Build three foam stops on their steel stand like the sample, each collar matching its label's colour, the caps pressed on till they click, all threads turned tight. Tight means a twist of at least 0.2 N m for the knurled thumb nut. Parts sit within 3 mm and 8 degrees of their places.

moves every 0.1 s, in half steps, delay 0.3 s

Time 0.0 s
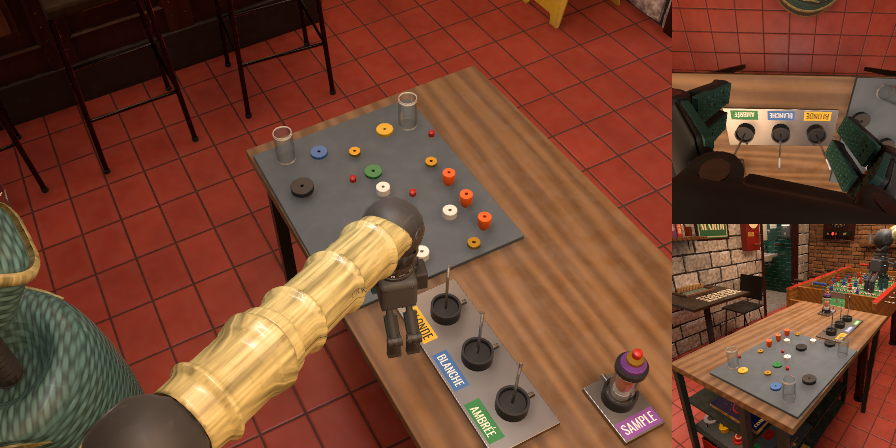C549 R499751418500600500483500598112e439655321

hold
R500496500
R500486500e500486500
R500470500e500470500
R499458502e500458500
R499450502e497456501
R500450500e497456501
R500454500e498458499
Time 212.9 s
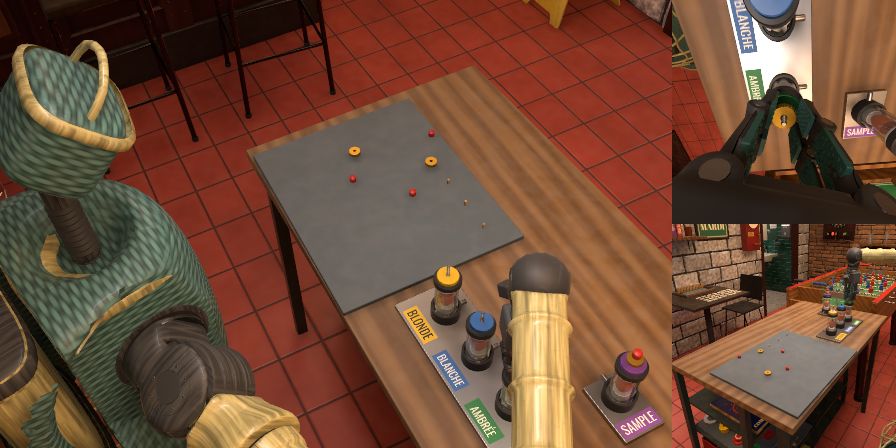C549 R550774409500600500600500509031e524725293

R499500502500402500500
R499498502500400500500
R499498502500402500500
R497500501500400500500
R498500499500400500500
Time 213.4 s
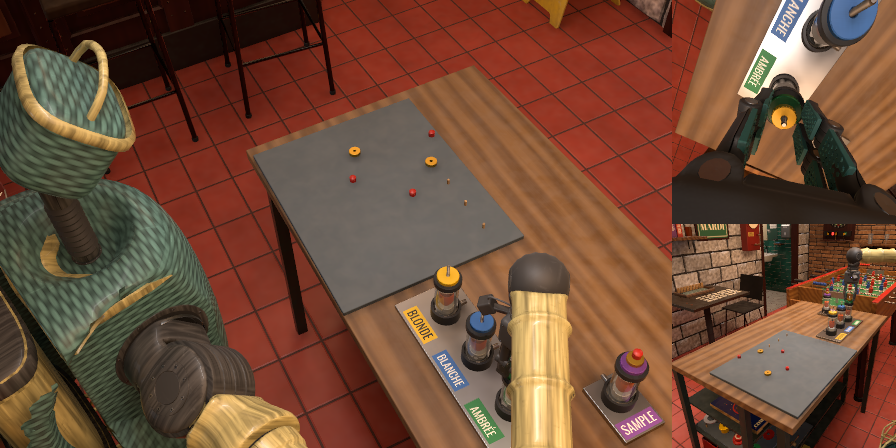C549 R550774409500600500555500583035e524725293

R500498500500402500500
R499498502500402500500
R499500502500402500500
R499500502501400498500e501510498
R498498499501402498500
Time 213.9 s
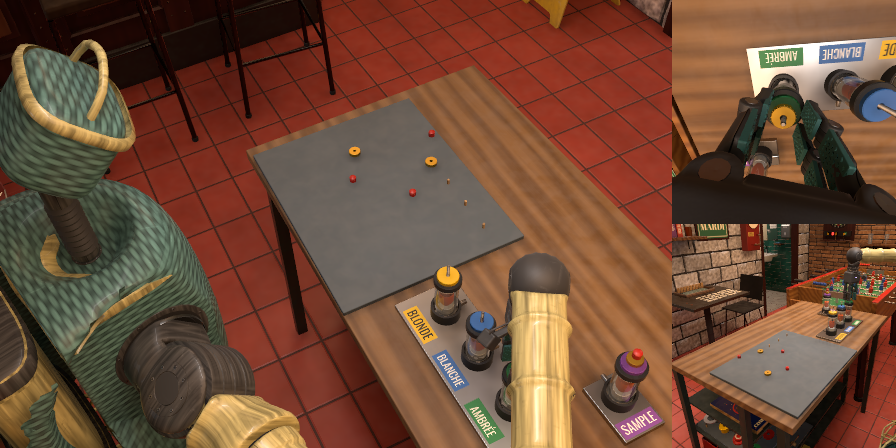C549 R550774409499600500465500594035e524724292

R498500499498402499500
R499498502498400499500
R499500502500400500500
R499500502500402500500
R498498499500402500500
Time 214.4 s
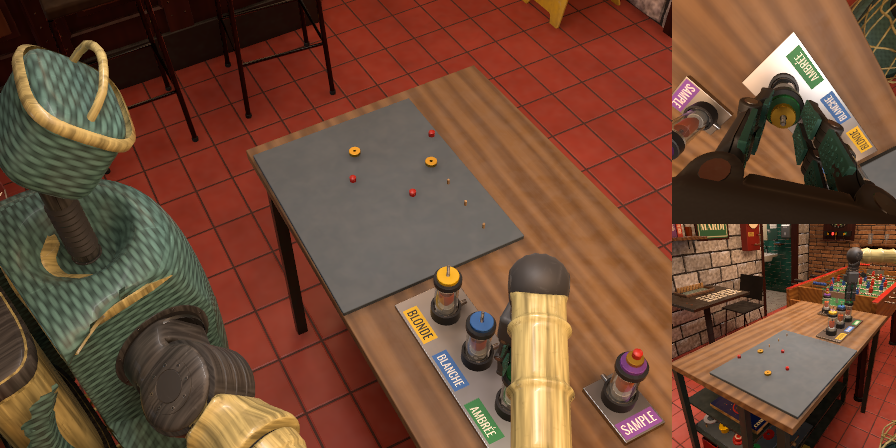C549 R550774409500600500404500526035e524725293

R499498502500402500500
R499498502501400498500
R499498502501402498500
R498500499500402500500
R498500499498400499500
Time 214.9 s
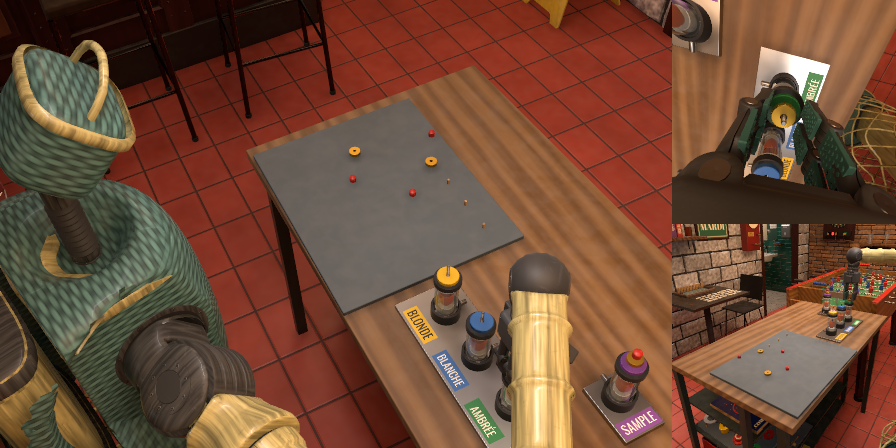C549 R550774409500600500416500446035e524725292

R499500502498400499500
R499500502500402500500
R497500501500402500500
R498498499500402500500
R500498500500402500500
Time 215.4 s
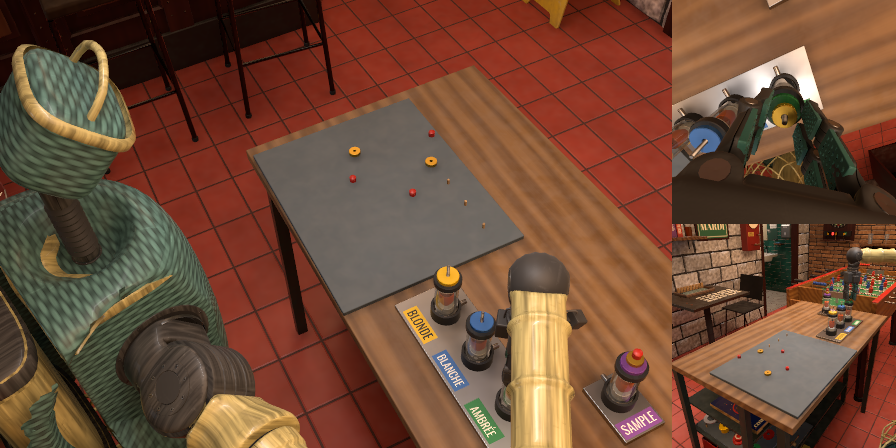C549 R550774409500600500495500400035e524725293

R499498502500402500500
R499498502500400500500
R499500502500412500500
R498500499500450500500
hold
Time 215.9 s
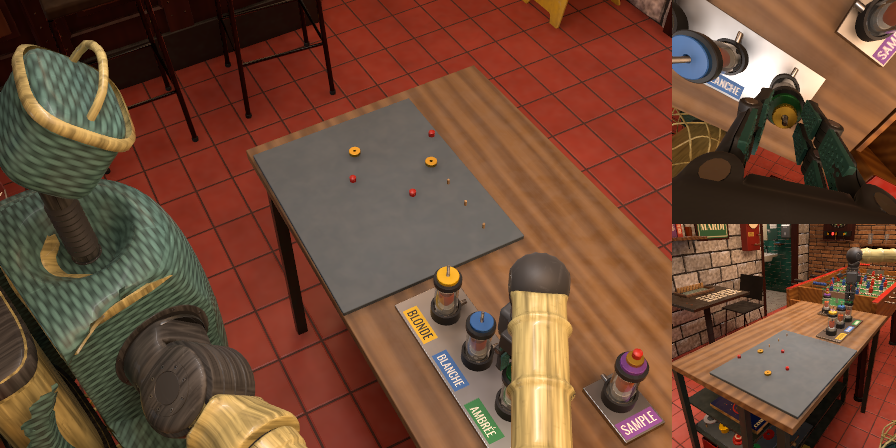C549 R550774409500600500577500436035e524725293

hold
R499500502500500500481
hold
hold
hold
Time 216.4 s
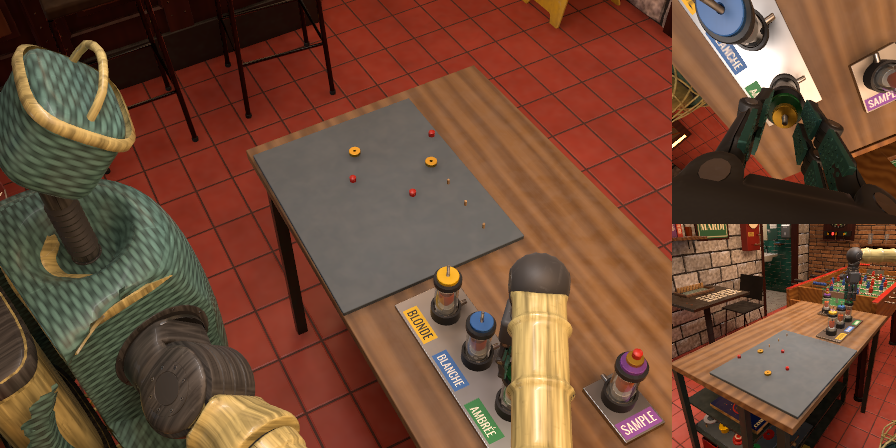C549 R550774409500600500593500464035e524725292

R497498501500514500500
R497498501500552500500
R497498501500586500500e502506501
R497498503500598500500
R497498503500600500500
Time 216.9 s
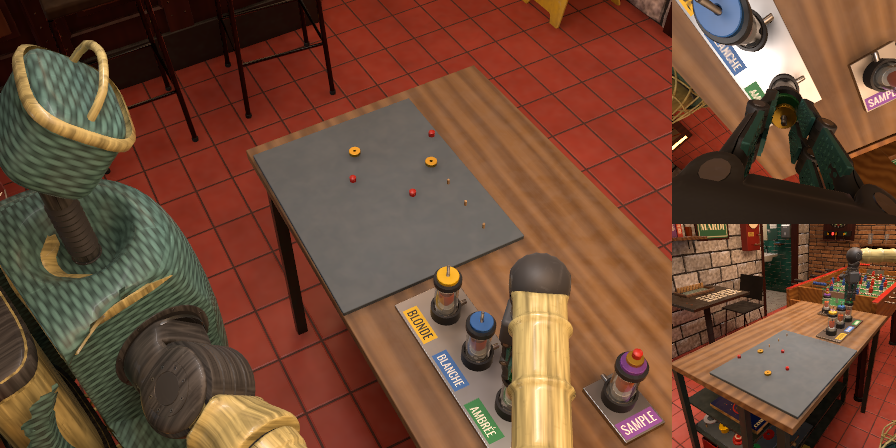C549 R550774409500600500589500455025e524725292

R497498503500602500500
R497498503500602500500
R497498503500602500500
R497498503500602500500
R497498503500602500500
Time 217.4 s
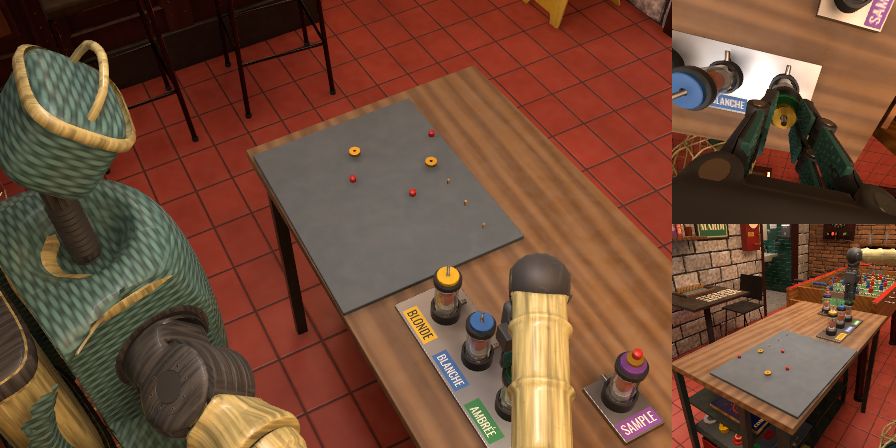C549 R550774409500600500518500402025e524725292

R497498503500602500500
R497498503500602500500
R497498503502602501500
R497498503502602501500
R497498503500600500500
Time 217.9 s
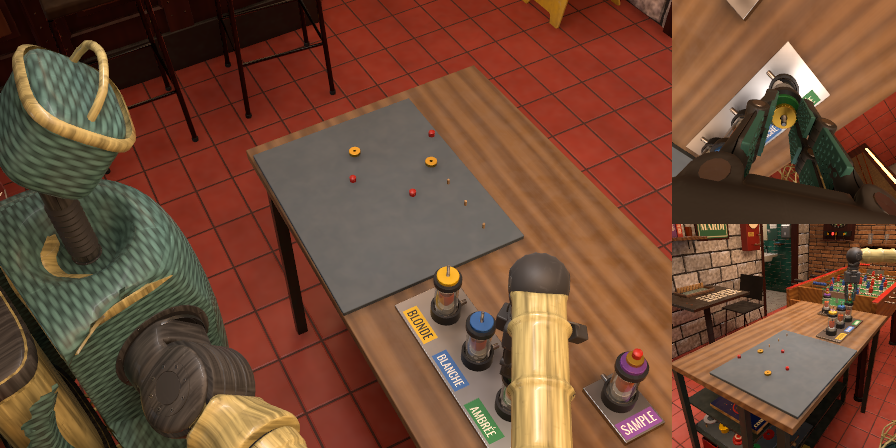C549 R550774409500600500430500429025e524725293

R498498504500600500500
R498498504500602500500
R498498504500602500500e503508499
R498498504502602501500
R498498504502600501500
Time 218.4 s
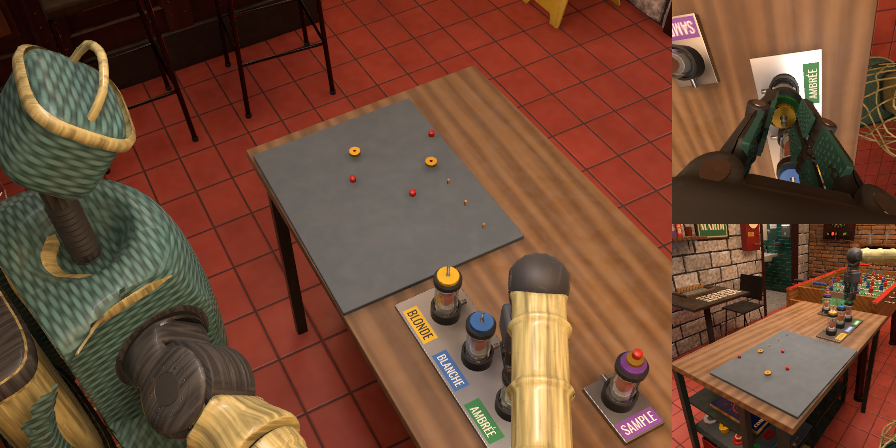C549 R550774409500600500401500516025e524724293

R498498504500600500500
R498498504500602500500
R499498502501602498500
R499498502501602498500
R499498502502602501500
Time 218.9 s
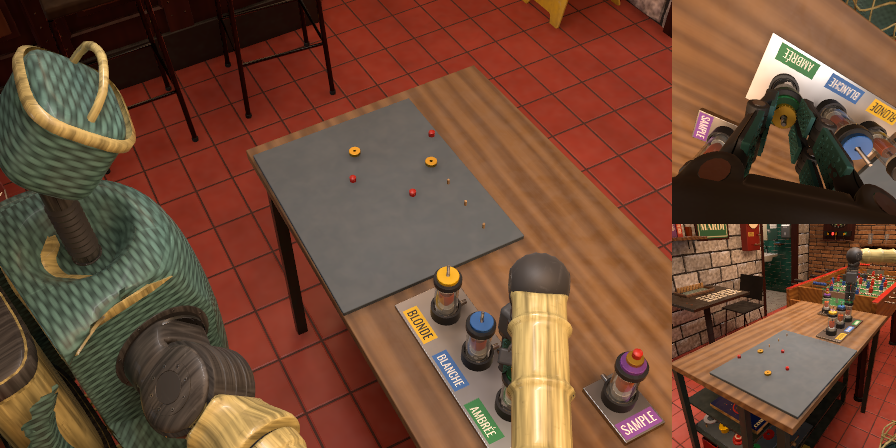C549 R550774409500600500465500594025e524725293

R499498502502602501500
R497498503500602500500
R497498503500600500500
R497498503500582500500
R497498501502560501500
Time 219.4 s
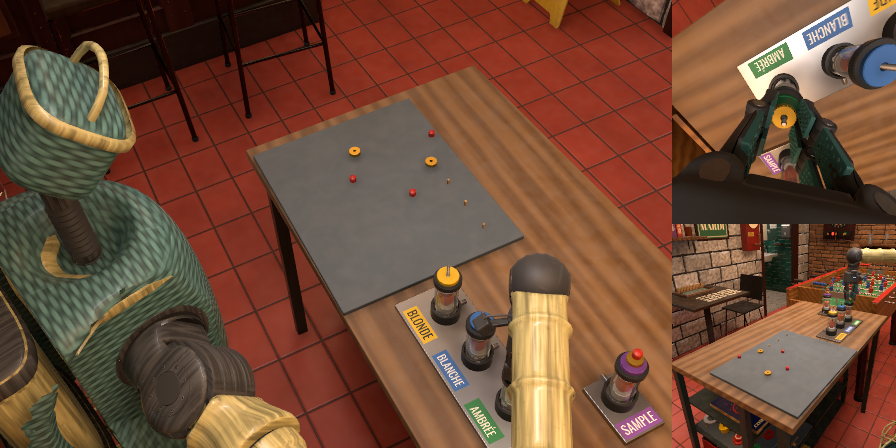C549 R550775409500600500548500588025e524725293

R497498501502536501500
R497498503
hold
hold
R497498503500514500500
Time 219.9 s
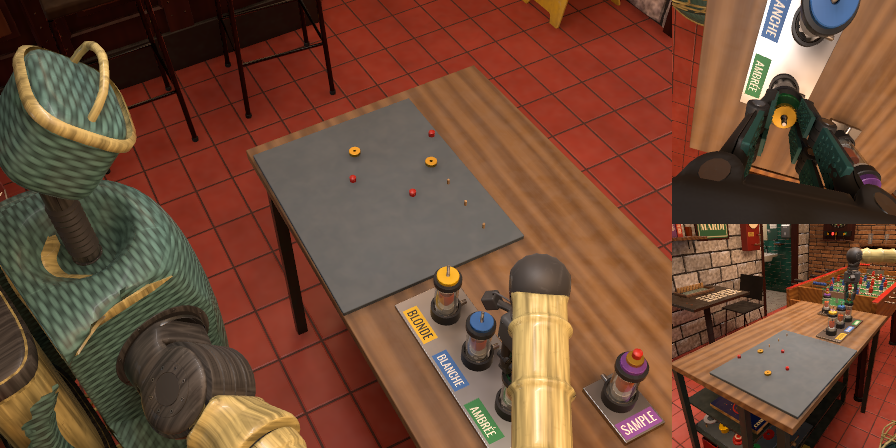C549 R550775409500600500587500549025e524725292

R497498501500530500500
R497498501500540500500
R497500501500542500500
R497500501500528500500
hold
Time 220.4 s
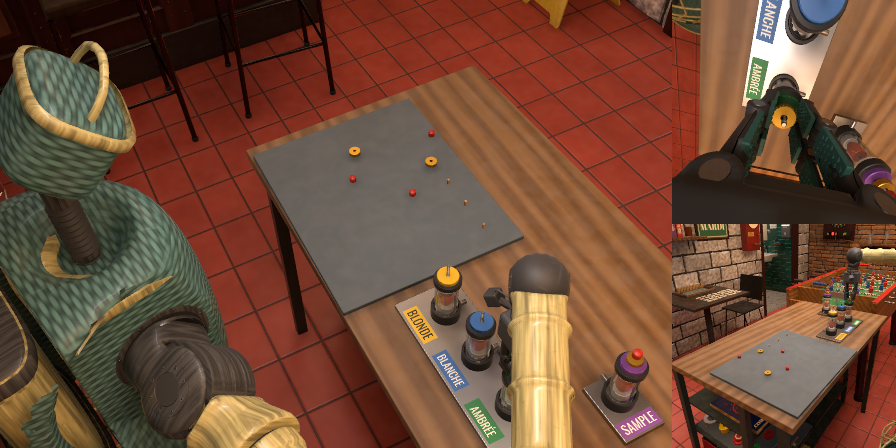C549 R550774409500600500593500536025e524725292

hold
R497498503500492500511
R497498503500480500500
R499498502500452500500
R500500500500426500500
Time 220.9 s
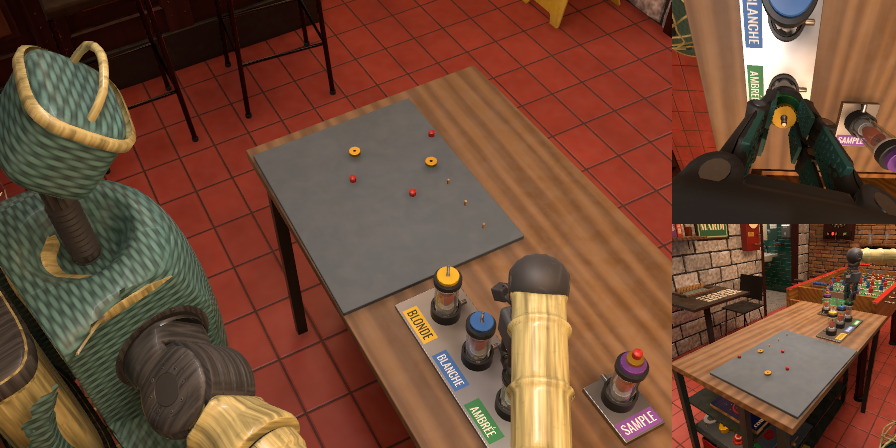C549 R550775409500600500598500520025e524725292

R500500500500414500500
R499500502500410500500
R497498501498412499500
R498498499498414499500
R500500500500412500500
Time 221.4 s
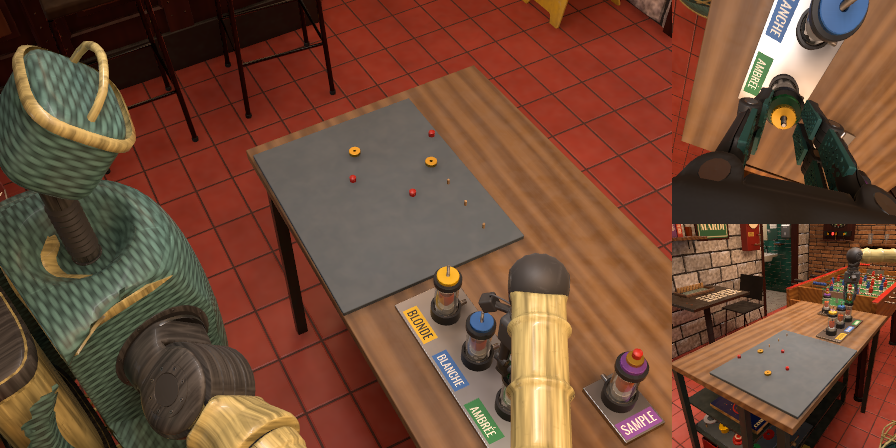C549 R550774409500600500570500572036e524725292

R499500502500418500500
R499500502500448500500
hold
R498498499500498500500
R498498499500500500480
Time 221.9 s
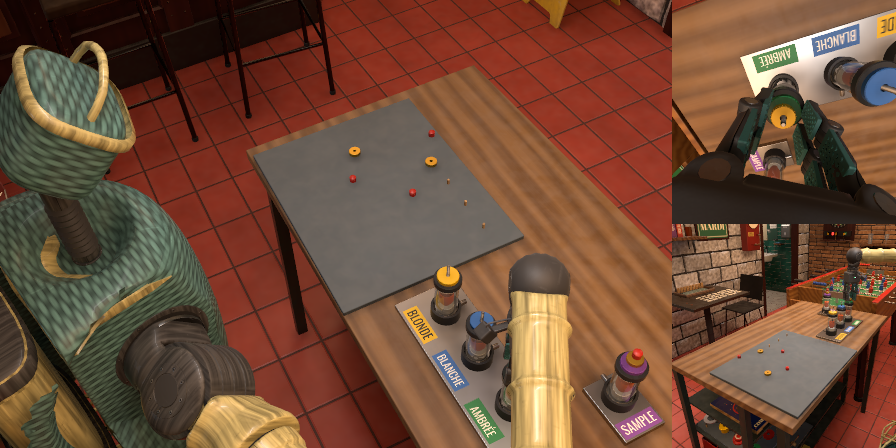C549 R550775409500600500499500600036e524724292

hold
hold
hold
R499500502500504500500
R499500502500524500500
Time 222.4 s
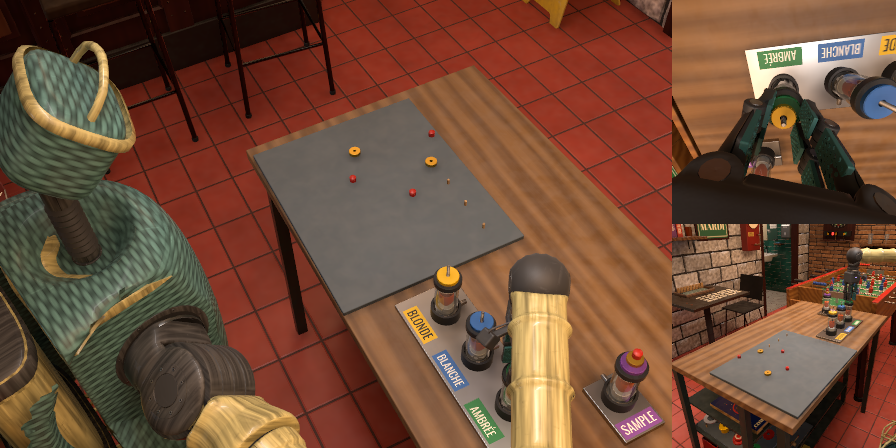C549 R550774409500600500496500600025e524725292

R499500502500544500500e502504501
R499498502500550500500
R497500503500546500500
R497498501501528498500
R497498501500510500500
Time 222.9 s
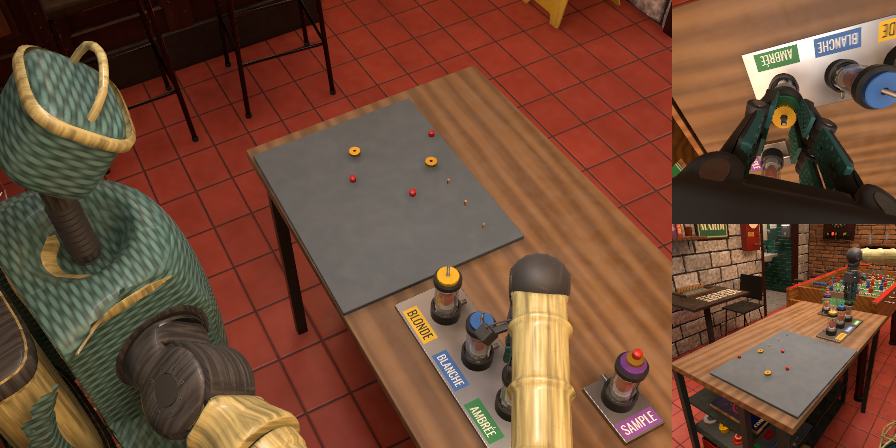C549 R550774409500600500517500599026e524725292

hold
R498498504500502500500
hold
R497498503500508500500
R497498501500540500500
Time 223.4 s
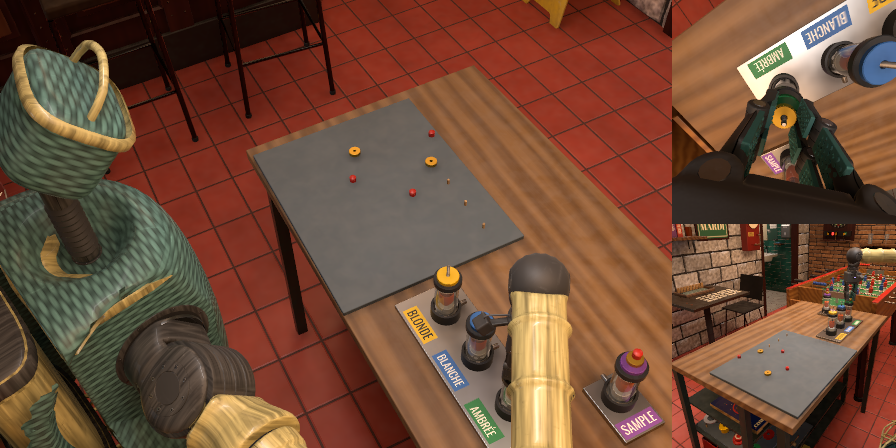C549 R550775409500600500533500594024e524725292

R497498501500572500500
R497498503500574500500
R497498503500556500500
R499498502502530501500
R497500501502512501500
